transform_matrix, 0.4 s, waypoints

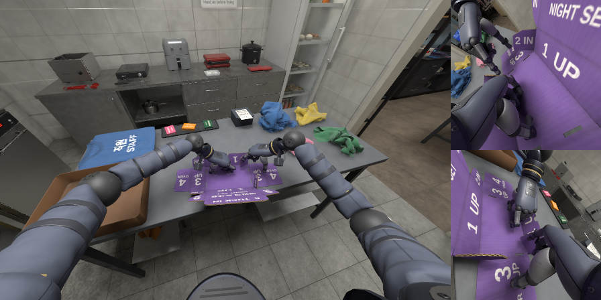R 559 -162 892, 4 6 -100, 54 84 7, 61, tips 15 -5 124, 15 99 125, 6 44 75, -10 40 66, -21 39 60. L 563 -17 839, 3 0 -100, 0 100 0, 30, tips 16 -17 107, 16 -79 107, 6 -44 74, -10 -40 66, -21 -39 59. Base. Camera 124 -5 1418, 72 -5 -69, -7 -100 0
right matrix: -0.841 0.539 0.041 0.559 0.540 0.840 0.056 -0.162 -0.005 0.069 -0.998 0.892; gripper: 0.061; thumb: 0.015 -0.005 0.124; index: 0.015 0.099 0.125; middle: 0.006 0.044 0.075; ring: -0.010 0.040 0.066; little: -0.021 0.039 0.060
left matrix: -1.000 0.001 0.029 0.563 0.001 1.000 0.003 -0.017 -0.029 0.003 -1.000 0.839; gripper: 0.030; thumb: 0.016 -0.017 0.107; index: 0.016 -0.079 0.107; middle: 0.006 -0.044 0.074; ring: -0.010 -0.040 0.066; little: -0.021 -0.039 0.059
base: 0.000 0.000 0.000

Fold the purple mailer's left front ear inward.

right matrix: -0.841 0.540 0.035 0.557 0.541 0.839 0.056 -0.172 0.001 0.066 -0.998 0.910; gripper: 0.044; thumb: 0.015 0.008 0.118; index: 0.015 0.086 0.119; middle: 0.006 0.043 0.075; little: -0.021 0.039 0.059
left matrix: -1.000 0.003 0.006 0.561 0.003 1.000 0.013 -0.012 -0.006 0.013 -1.000 0.809; gripper: 0.044; thumb: 0.018 -0.008 0.108; index: 0.014 -0.091 0.112; middle: 0.006 -0.044 0.073
